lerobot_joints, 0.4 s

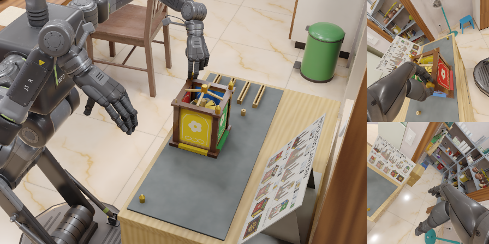R joints 107 60 -50 95 81 -113 30, 415 -360 1366, 0 0 -100, 100 0 0, 96, tips 15 -12 123, 21 106 124, 4 106 125, -13 107 122, -28 104 102. L joints 88 80 -88 111 112 -58 -36, 393 298 1065, 0 -4 -100, -49 87 -3, 11, tips 15 -33 124, 25 -58 126, 6 -60 125, -10 -42 57, -22 -41 53. Torso joints 375. Base. Camera 867 -1164 2119, -25 73 -64, 94 35 3
{"right_j1.pos": 106.6, "right_j2.pos": 59.9, "right_j3.pos": -49.9, "right_j4.pos": 95.4, "right_j5.pos": 81.3, "right_j6.pos": -112.8, "right_j7.pos": 30.2, "right_grip.pos": 100, "right_thumb_x.pos": 14.9, "right_thumb_y.pos": -12.0, "right_thumb_z.pos": 123.1, "right_index_x.pos": 21.1, "right_index_y.pos": 105.6, "right_index_z.pos": 124.2, "right_middle_x.pos": 3.9, "right_middle_y.pos": 106.3, "right_middle_z.pos": 125.3, "right_ring_x.pos": -12.5, "right_ring_y.pos": 106.7, "right_ring_z.pos": 121.6, "right_little_x.pos": -28.2, "right_little_y.pos": 104.3, "right_little_z.pos": 102.2, "left_j1.pos": 88.4, "left_j2.pos": 80.3, "left_j3.pos": -87.9, "left_j4.pos": 111.4, "left_j5.pos": 112.3, "left_j6.pos": -58.0, "left_j7.pos": -35.9, "left_grip.pos": 11, "left_thumb_x.pos": 15.0, "left_thumb_y.pos": -33.2, "left_thumb_z.pos": 124.2, "left_index_x.pos": 24.5, "left_index_y.pos": -58.4, "left_index_z.pos": 126.0, "left_middle_x.pos": 6.4, "left_middle_y.pos": -59.8, "left_middle_z.pos": 125.3, "left_ring_x.pos": -10.0, "left_ring_y.pos": -42.0, "left_ring_z.pos": 57.5, "left_little_x.pos": -21.7, "left_little_y.pos": -41.1, "left_little_z.pos": 52.6, "t1.pos": 374.6, "forward.pos": 0.0, "left.pos": 0.0, "turn_left.pos": 0.0}

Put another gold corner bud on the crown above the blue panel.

{"right_j1.pos": 106.6, "right_j2.pos": 59.8, "right_j3.pos": -49.9, "right_j4.pos": 95.4, "right_j5.pos": 81.3, "right_j6.pos": -112.8, "right_j7.pos": 30.2, "right_grip.pos": 100, "right_thumb_x.pos": 14.9, "right_thumb_y.pos": -12.0, "right_thumb_z.pos": 123.1, "right_index_x.pos": 21.1, "right_index_y.pos": 105.6, "right_index_z.pos": 124.3, "right_middle_x.pos": 3.9, "right_middle_y.pos": 106.3, "right_middle_z.pos": 125.3, "right_ring_x.pos": -12.6, "right_ring_y.pos": 106.7, "right_ring_z.pos": 121.6, "right_little_x.pos": -28.2, "right_little_y.pos": 104.3, "right_little_z.pos": 102.2, "left_j1.pos": 88.4, "left_j2.pos": 80.3, "left_j3.pos": -87.9, "left_j4.pos": 111.4, "left_j5.pos": 112.3, "left_j6.pos": -57.9, "left_j7.pos": -35.9, "left_grip.pos": 17, "left_thumb_x.pos": 14.8, "left_thumb_y.pos": -30.0, "left_thumb_z.pos": 124.5, "left_index_x.pos": 24.7, "left_index_y.pos": -61.9, "left_index_z.pos": 126.2, "left_middle_x.pos": 6.4, "left_middle_y.pos": -63.1, "left_middle_z.pos": 125.5, "left_ring_x.pos": -10.1, "left_ring_y.pos": -41.7, "left_ring_z.pos": 57.7, "left_little_x.pos": -21.4, "left_little_y.pos": -41.0, "left_little_z.pos": 52.8, "t1.pos": 374.5, "forward.pos": 0.1, "left.pos": 0.0, "turn_left.pos": 0.0}
